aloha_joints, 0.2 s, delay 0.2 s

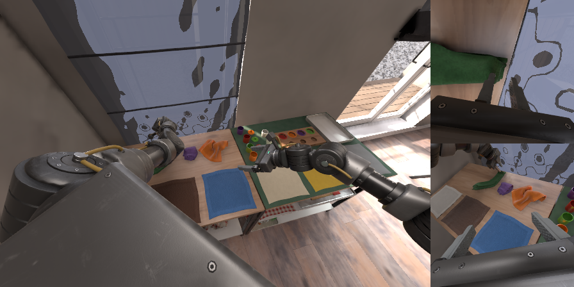R joints 71 10 -89 86 -37 0 67, 510 147 1004, 0 79 -62, 100 0 0, 110. L joints 44 18 70 40 31 -42 36, 531 708 776, 32 30 -90, 60 67 44, 28. Torso joints 841. Base. Head 34 49. Camera 115 44 1534, 54 37 -75, 56 -83 0
[0.771, 0.315, 1.229, 0.692, 0.536, -0.739, 0.630, 0.26, 1.238, 0.177, -1.551, 1.506, -0.641, -0.008, 1.163, 1.00, 0.841, 0.000, 0.000, 0.000, 0.599, 0.851]

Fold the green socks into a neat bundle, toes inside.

[0.731, 0.276, 1.161, 0.838, 0.617, -0.884, 0.511, 0.28, 1.238, 0.177, -1.551, 1.507, -0.641, -0.009, 1.163, 1.00, 0.841, 0.000, 0.000, 0.000, 0.597, 0.851]
